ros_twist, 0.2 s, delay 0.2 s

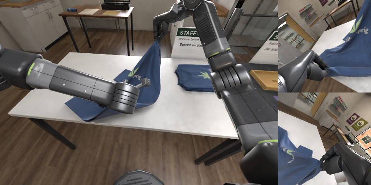R 656 -192 343, 15 10 -98, 78 60 18, 0, tips 13 35 125, 21 50 126, 2 50 127, -12 47 122, -28 49 109. L 412 56 183, 16 9 -98, -83 -53 -19, 0, tips 16 -36 125, 22 -50 126, 5 -50 126, -13 -48 122, -28 -49 109. Base. Head -9 46. Camera 90 -13 590, 66 -10 -74, -15 -99 0

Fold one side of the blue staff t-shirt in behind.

right_twist: {linear: {x: -0.061, y: -0.072, z: 0.061}, angular: {x: 0.08, y: -0.19, z: -0.23}}
right_gripper: {position: 0.000}
right_thumb: {thumb_x: 0.000, thumb_y: 0.000, thumb_z: 0.000}
right_index: {index_x: 0.000, index_y: 0.000, index_z: 0.000}
right_middle: {middle_x: 0.000, middle_y: 0.000, middle_z: 0.000}
right_ring: {ring_x: 0.000, ring_y: 0.000, ring_z: 0.000}
right_little: {little_x: 0.000, little_y: 0.000, little_z: 0.000}
left_twist: {linear: {x: -0.005, y: 0.096, z: 0.135}, angular: {x: 0.08, y: -0.13, z: -0.24}}
left_gripper: {position: 0.000}
left_thumb: {thumb_x: 0.000, thumb_y: 0.000, thumb_z: 0.000}
left_index: {index_x: 0.000, index_y: 0.000, index_z: 0.000}
left_middle: {middle_x: 0.000, middle_y: 0.000, middle_z: 0.000}
left_ring: {ring_x: 0.000, ring_y: 0.000, ring_z: 0.000}
left_little: {little_x: 0.000, little_y: 0.000, little_z: 0.000}
cmd_vel: {linear: {x: 0.000, y: 0.000}, angular: {z: 0.00}}
head: {pan: 0.00, tilt: 0.00}
